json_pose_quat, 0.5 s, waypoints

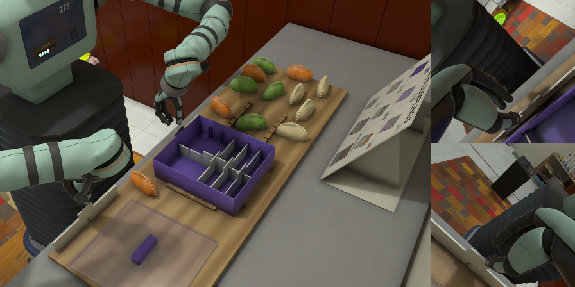R 359 -236 103, 0 0 -100, -100 0 0, 15, tips 13 26 105, 18 53 105, 3 53 106. L 376 81 107, 27 1 -96, 96 4 27, 14, tips 13 -26 104, 18 -53 105, 4 -53 105. Base. Camera 928 -603 842, -38 62 -68, 85 53 1
{"right": {"position": [0.359, -0.236, 0.103], "rotation": [0.000, -0.707, 0.707, 0.000], "gripper": 0.015, "thumb": [0.013, 0.026, 0.105], "index": [0.018, 0.053, 0.105], "middle": [0.003, 0.053, 0.106]}, "left": {"position": [0.376, 0.081, 0.107], "rotation": [0.096, 0.686, 0.715, 0.100], "gripper": 0.014, "thumb": [0.013, -0.026, 0.104], "index": [0.018, -0.053, 0.105], "middle": [0.004, -0.053, 0.105]}, "base": [0.000, 0.000, 0.000]}

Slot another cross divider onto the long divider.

{"right": {"thumb": [0.013, 0.025, 0.105], "index": [0.018, 0.053, 0.106]}, "left": {"position": [0.376, 0.082, 0.097], "rotation": [0.127, 0.681, 0.709, 0.132], "gripper": 0.015, "index": [0.018, -0.053, 0.106]}}
